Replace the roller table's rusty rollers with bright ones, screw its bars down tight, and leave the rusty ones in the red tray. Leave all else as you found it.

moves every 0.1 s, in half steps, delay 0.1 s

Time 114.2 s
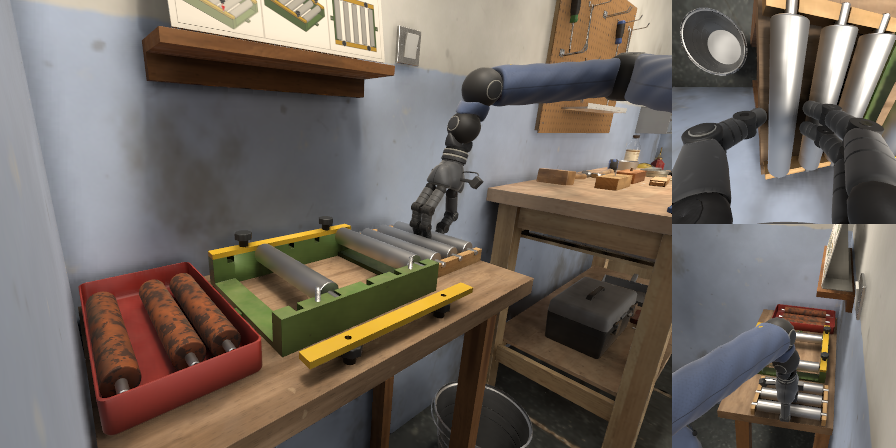C515 R561563461475596487425472440042t500467676i515532678m485531678e687464494

R499504496i500489500
Rt500499500i500501500m500501500
Rt500509497i500495498m500495498
R499500497501500498500t500520492i500486495m500486494
Rt500528489i500480493m500480493
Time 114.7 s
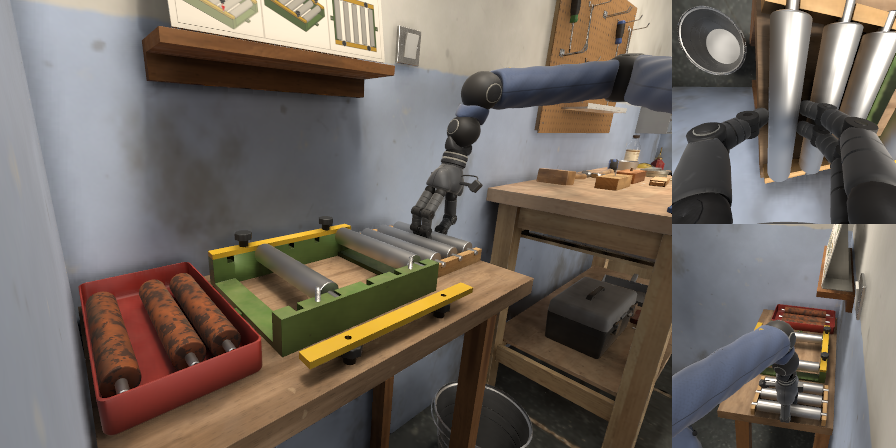C515 R560564461475596487425472440035t500470676i515528677m485527678e686464494

hold
Rt500528489i500479493m500479493
R501492496
R501486496
R499462496
R496436492
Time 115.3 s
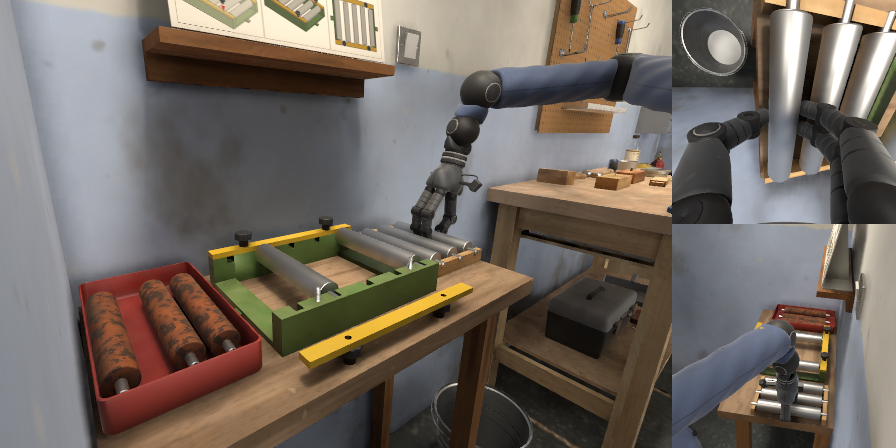C515 R560562461476596487425473440033t500471676i515527677m485527677e686463494

R487412477501500498500e484460492
R473406455500500494500e455438491
R452422435501500490500
R436446421501498490500
R424470413501498490500e374442485
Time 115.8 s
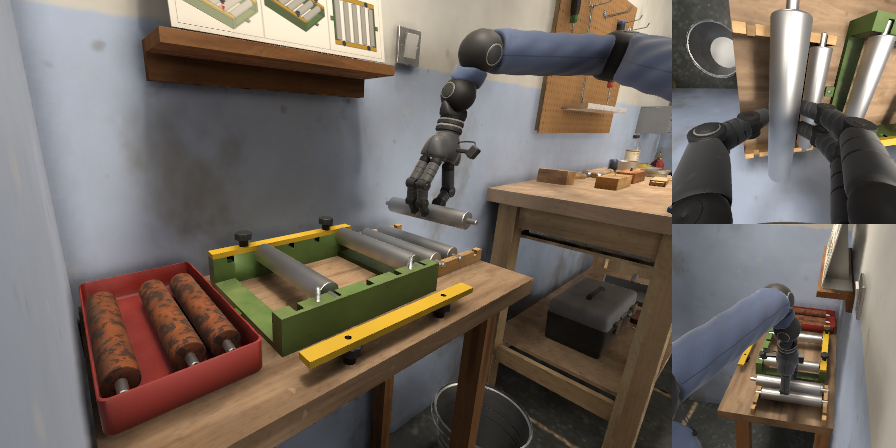C515 R549542447482598487424478439033t500471676i515527677m485527677e670448491

R420486412501500490500e368446478
R418492411501500492500e367458474
R421494410499500491500e371466469
R421492410499498491500e373470463
R420492412501498492500e375476458
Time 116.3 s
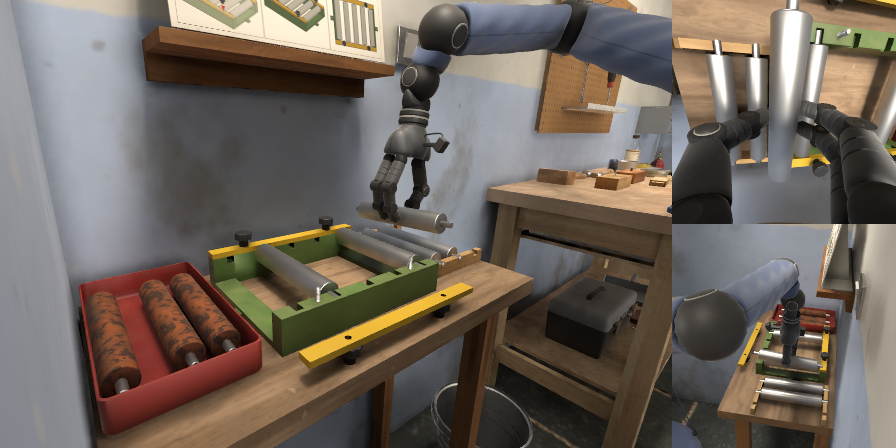C515 R529542426491599488422485439033t500471676i515527677m485527677e634435483

R423494415500500494500e384482456
R430496421500500494500e395488456
R445508439500500494500e413500464
R460520457499500496500e433510473
R478522478e462514487
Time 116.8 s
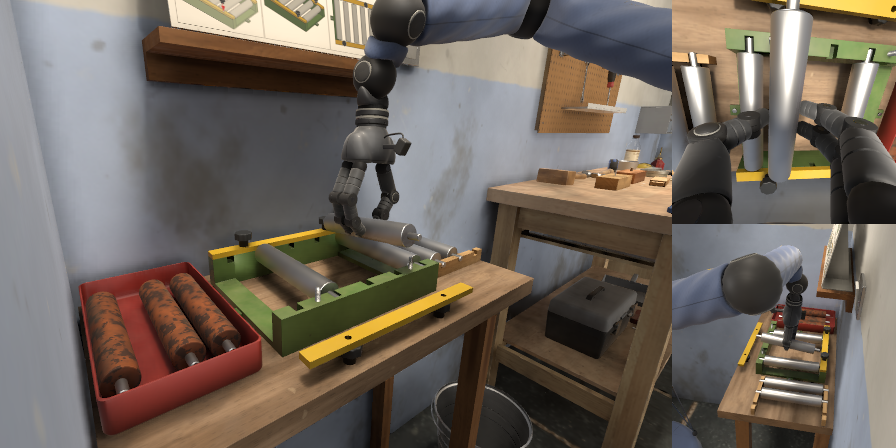C515 R512545409498599488421491439033t500471676i515527677m485527677e606432472

R492520491500498500500
R501508498500500500500
hold
hold
hold
hold
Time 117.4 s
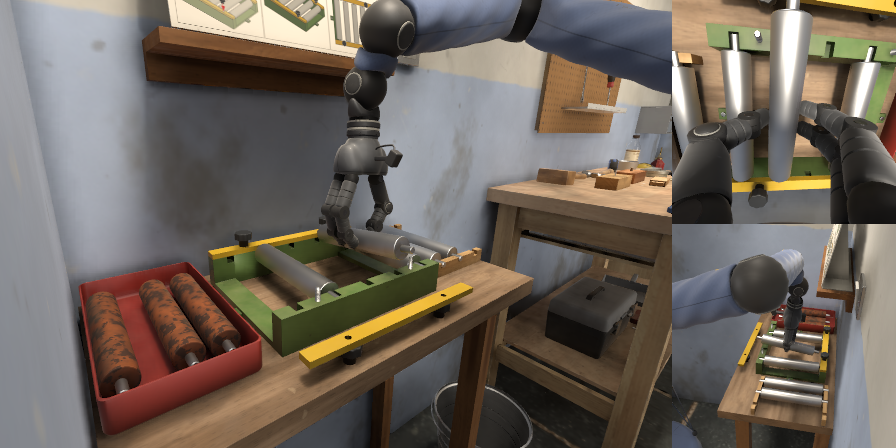C515 R511548408498599488422491439033t500471676i515527677m485527677e604434472

hold
hold
R503496499
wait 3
R503506499
R502518501
R501522503498500499500
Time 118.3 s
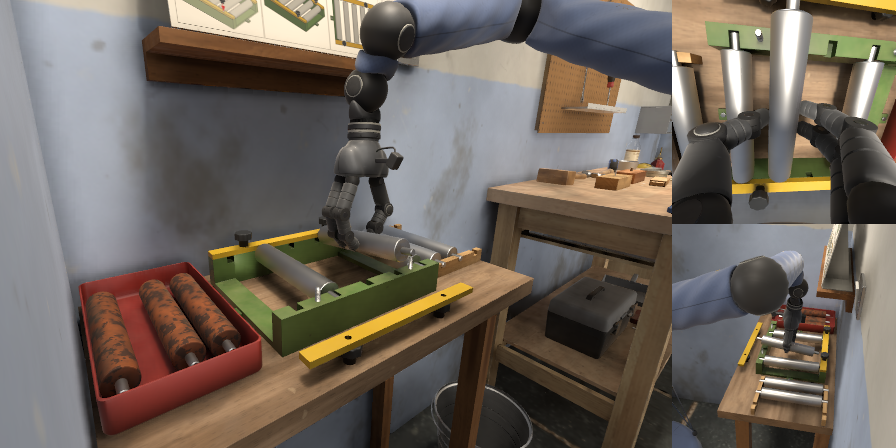C515 R512551408498599488422491439033t500471676i515527677m485527677e604436473

R499514502
R499504504
R496498505
R494496506
R491494508
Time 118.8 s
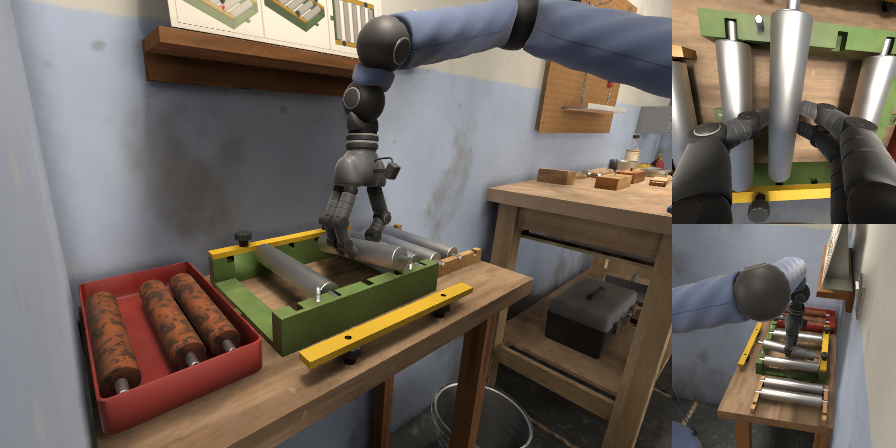C515 R511554410498599487422491439033t500471676i515527677m485527677e603438474

R491494508
R494494506
R497494503
hold
R501494498
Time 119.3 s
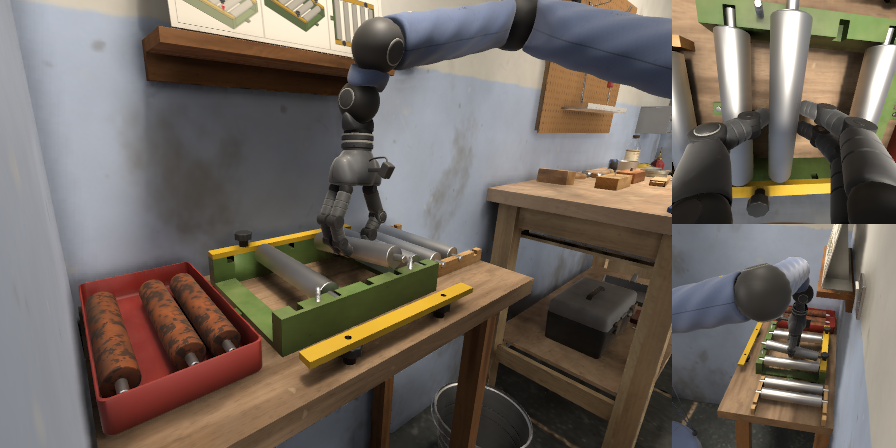C515 R509553412498599487422491439033t500471676i515527677m485527677e603438474

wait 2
R497496501
R494496506
R494496506502500501500
R496496505e499498497
R497500501505502504500e500500500
R498504499508502507500
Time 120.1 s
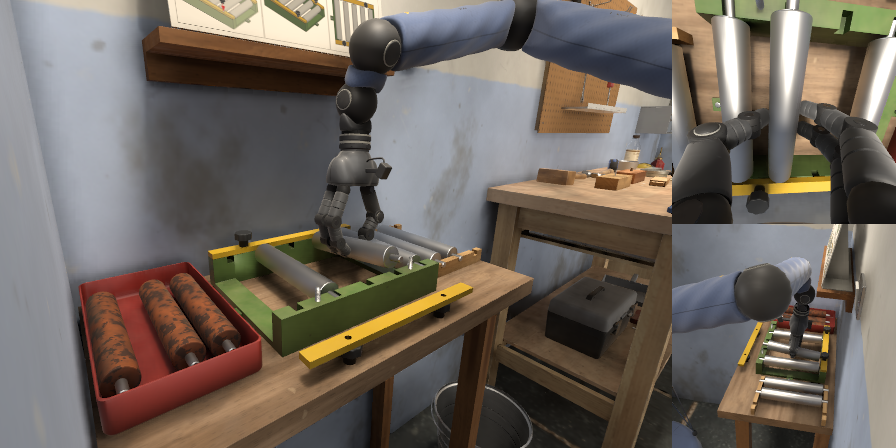C515 R508554413497599489422491439033t500471676i515527677m485527677e603438473

R501508498510500508500
R503510497510500508500
R501508496510500508500
R501508496508500507500t500521493i500484495m500483495
Rt500507498i500494499m500494499
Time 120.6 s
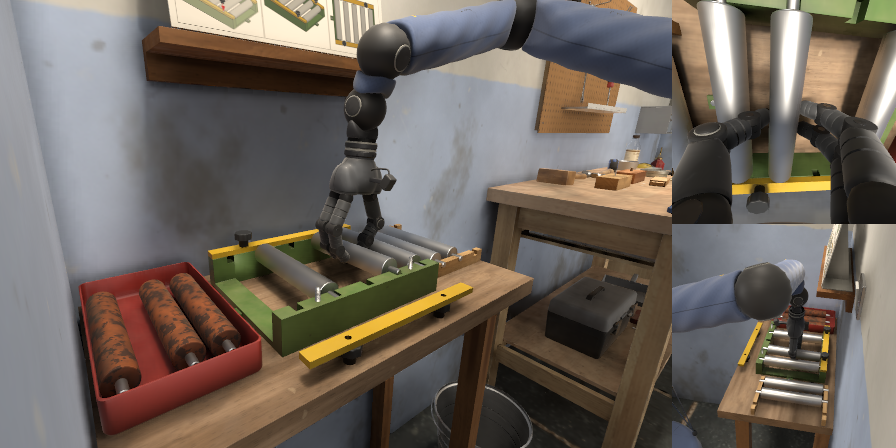C515 R508558413491600496422491438033t500472676i515527677m485527678e602438473

R503496499t500499500i500501500m500501500
Rt500498500i500502500m500502500
Rt500498500
hold
hold
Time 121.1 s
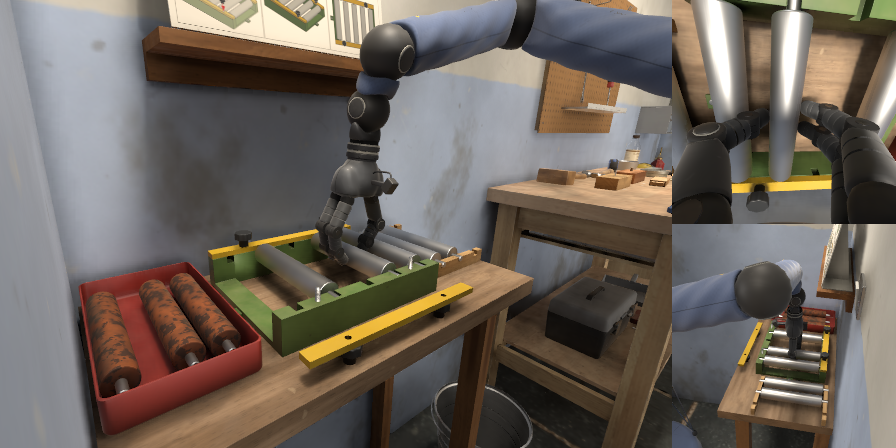C515 R508557413490600498422491438038t500470676i515531678m485530678e602438473

R501476498499500502500i500499499m500499499e514490503
R504452501496500505500t500498500e532480506
R519432513495500509500t500499500m500500499e564480522
R540432532493500508500t500497500i500503500m500504500e593490538
R563452557492500510500t500497501i500504501m500504501e619510553
